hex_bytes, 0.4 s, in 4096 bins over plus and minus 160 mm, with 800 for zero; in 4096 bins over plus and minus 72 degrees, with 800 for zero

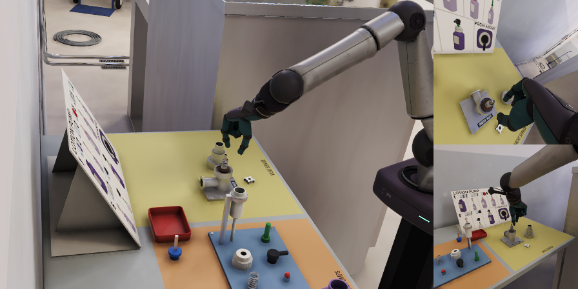R 125 690 1260, 0 100 1, -73 0 68, 16, tips 15 25 124, 15 69 126, 6 43 74, -10 40 66, -21 39 60. Base. Camera 821, 6 48 88, 99 -11 0

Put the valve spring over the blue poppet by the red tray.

86F81F7D77FF80B7BCD53800800800800800800800800800800800800800800800800800800
